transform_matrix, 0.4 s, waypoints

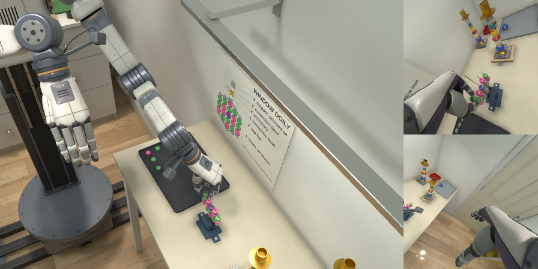R 618 91 494, 0 0 -100, 100 0 0, 96, tips 15 -12 123, 21 106 124, 4 106 125, -13 107 122, -28 104 102. L 663 387 150, 0 0 -100, -70 -72 0, 6, tips 16 -32 124, 16 -59 126, 7 -45 63, -10 -43 56, -22 -42 51. Camera 1181 33 1095, -57 35 -74, 47 88 6
right matrix: 0.000 1.000 0.000 0.618 1.000 0.000 0.001 0.091 0.001 0.000 -1.000 0.494; gripper: 0.096; thumb: 0.015 -0.012 0.123; index: 0.021 0.106 0.124; middle: 0.004 0.106 0.125; ring: -0.013 0.107 0.122; little: -0.028 0.104 0.102
left matrix: 0.716 -0.698 0.000 0.663 -0.698 -0.716 0.002 0.387 -0.001 -0.001 -1.000 0.150; gripper: 0.006; thumb: 0.016 -0.032 0.124; index: 0.016 -0.059 0.126; middle: 0.007 -0.045 0.063; ring: -0.010 -0.043 0.056; little: -0.022 -0.042 0.051

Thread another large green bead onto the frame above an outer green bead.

left matrix: 0.716 -0.698 0.000 0.647 -0.698 -0.716 0.002 0.389 -0.001 -0.002 -1.000 0.162; gripper: 0.012; thumb: 0.016 -0.027 0.124; index: 0.016 -0.064 0.126
